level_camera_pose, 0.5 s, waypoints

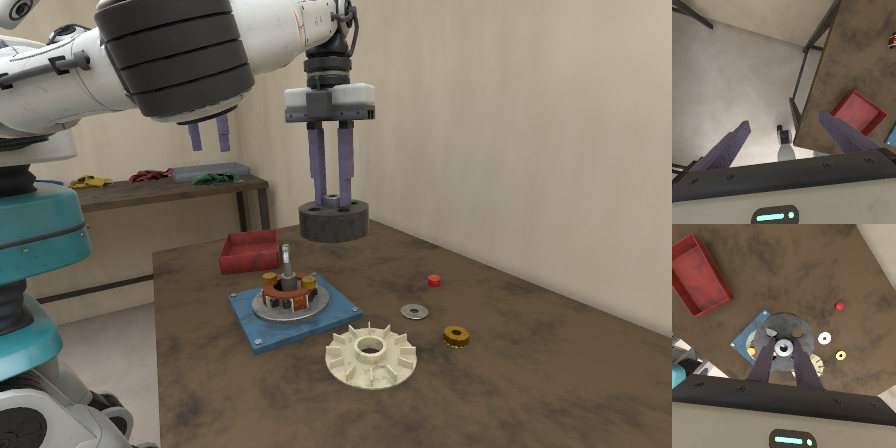R -10 118 541, -1 100 0, 92 1 -39, 32. L -350 53 968, 0 100 0, 78 0 -63, 128. Base. Camera 292, -1 29 96, 100 5 0
R497530385499600500592501461032 L412513492500600500578500437128 B500500500

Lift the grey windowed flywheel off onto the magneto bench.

R512546394500600500592500461000
